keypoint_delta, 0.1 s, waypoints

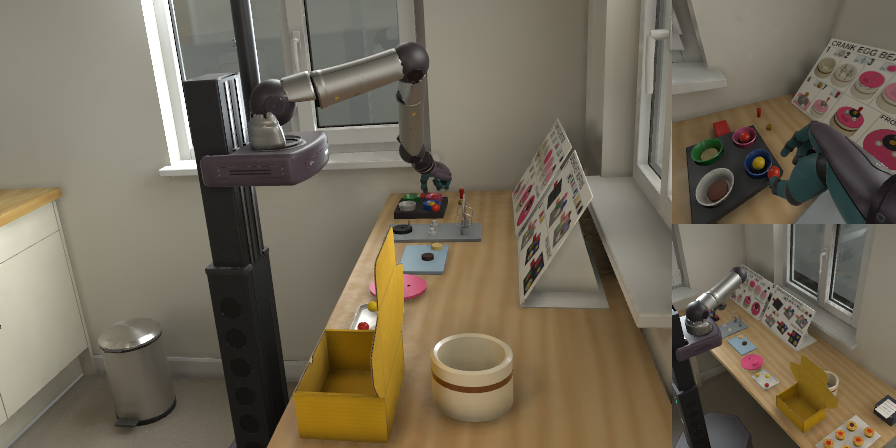R 251 612 2052, -13 88 45, 92 -7 40, 20, tips 15 23 124, 15 71 125, 6 44 74, -10 41 66, -22 39 59. Base. Camera 719, -3 32 95, 100 10 0

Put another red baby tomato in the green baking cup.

R500532472514481540511486519t500500500i500500500m500499500r500500500l500500500 B500500500
